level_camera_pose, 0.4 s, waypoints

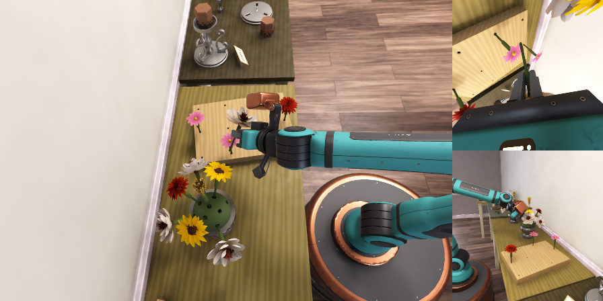R -25 672 389, -60 59 54, -79 -54 -28, 10. Base. Camera 888, -8 89 44, 100 9 0
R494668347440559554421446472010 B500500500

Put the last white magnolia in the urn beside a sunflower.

R498673327456571555424438520000
